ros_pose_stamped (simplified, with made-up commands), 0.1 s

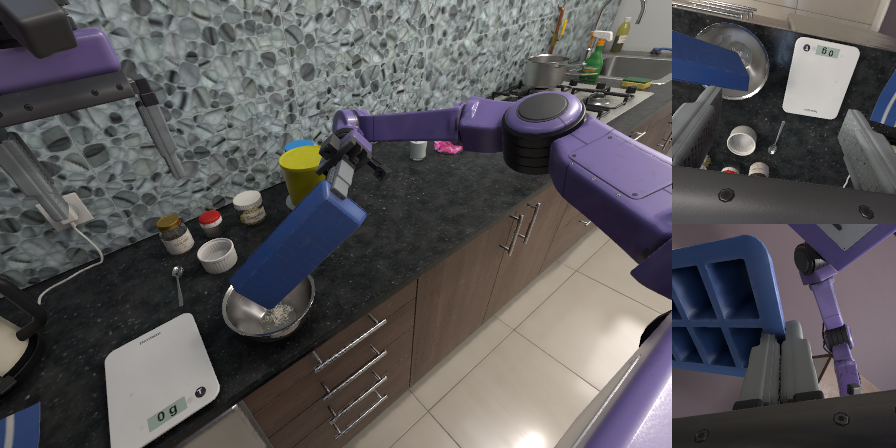R 506 -122 280, -71 70 -10, -58 -49 64, 6. L 488 133 413, 0 0 -100, 0 100 0, 94. Camera 142 97 542, 69 -40 -61, -57 -82 -11
right_pose: {position: {x: 0.5062, y: -0.1222, z: 0.2799}, orientation: {x: -0.547, y: 0.502, z: 0.669, w: 0.026}}
right_gripper: {position: 0.0058}
left_pose: {position: {x: 0.4881, y: 0.1327, z: 0.4131}, orientation: {x: 0.000, y: 1.000, z: 0.000, w: 0.001}}
left_gripper: {position: 0.0940}

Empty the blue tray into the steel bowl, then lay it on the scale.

right_pose: {position: {x: 0.4910, y: -0.1105, z: 0.2839}, orientation: {x: -0.627, y: 0.491, z: 0.604, w: 0.011}}
right_gripper: {position: 0.0053}
left_pose: {position: {x: 0.4882, y: 0.1325, z: 0.4132}, orientation: {x: 0.000, y: 1.000, z: 0.000, w: 0.001}}
